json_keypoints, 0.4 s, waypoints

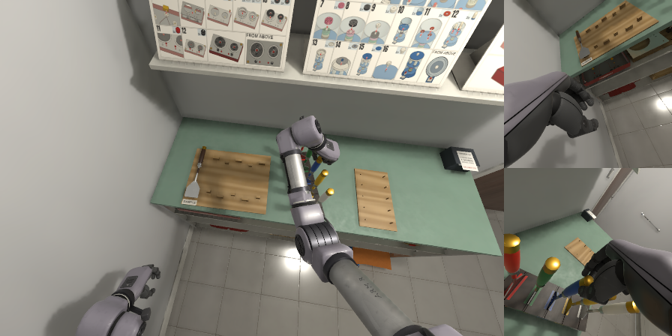R 562 -315 323, 0 0 -100, -9 -100 0, 20, tips 14 29 124, 22 62 125, 5 65 125, -12 41 56, -28 39 52. L 195 337 214, -21 0 -98, -98 4 21, 26, tips 15 -26 124, 22 -68 126, 5 -68 126, -11 -40 66, -27 -38 59. Base. Camera 222 -7 993, 44 -5 -90, -11 -99 0
{"right": {"points": [561.7, -314.8, 443.5, 563.5, -294.7, 323.5, 560.1, -334.4, 323.4], "thumb": [14.4, 28.5, 124.3], "index": [21.8, 62.0, 125.4], "middle": [5.0, 64.6, 125.5], "ring": [-11.6, 41.5, 55.8], "little": [-27.5, 39.3, 51.8]}, "left": {"points": [220.2, 337.7, 330.9, 172.1, 338.0, 218.5, 217.5, 336.2, 208.7], "thumb": [14.6, -26.2, 124.1], "index": [22.3, -67.6, 125.6], "middle": [5.0, -67.7, 125.6], "ring": [-11.3, -39.8, 65.6], "little": [-27.1, -37.8, 59.2]}, "base": [0.0, 0.0, 0.000]}

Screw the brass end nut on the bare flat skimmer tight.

{"right": {"points": [561.4, -313.4, 444.3, 541.5, -294.4, 324.4, 579.7, -332.0, 324.1], "thumb": [15.4, 22.8, 124.3], "index": [22.8, 70.0, 125.4], "middle": [5.0, 70.1, 125.4], "ring": [-11.6, 40.2, 64.3], "little": [-27.5, 37.1, 57.2]}, "left": {"points": [220.1, 337.4, 331.0, 172.0, 337.7, 218.6, 217.6, 335.9, 208.7], "thumb": [14.6, -26.1, 124.1], "index": [22.5, -67.6, 125.6], "middle": [5.0, -67.8, 125.6], "ring": [-11.5, -39.9, 65.2], "little": [-27.4, -37.9, 58.6]}}
